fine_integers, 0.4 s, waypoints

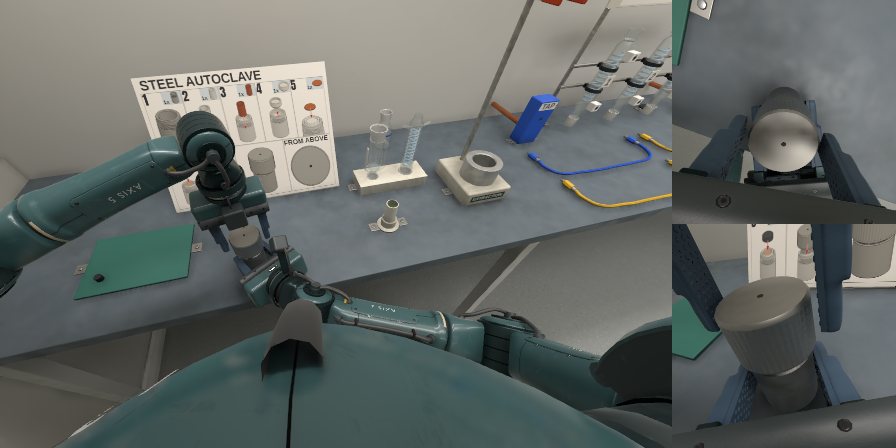R 436 129 31, 76 57 -30, 60 -80 0, 49. L 434 128 88, 1 1 -100, 31 -95 -1, 68. Base. Head -7 49. Camera 107 -9 491, 65 -7 -76, -11 -99 0
43596,12949,3057,-21573,-7191,-15748,4931,43420,12811,8821,-30951,-4836,-103,6759,0,0,0,-1145,8626

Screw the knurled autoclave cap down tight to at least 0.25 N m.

43606,12976,3151,-21498,-7179,-15841,3939,43421,12821,8834,-29501,-10528,-89,2319,6,22,-2,-1144,8621
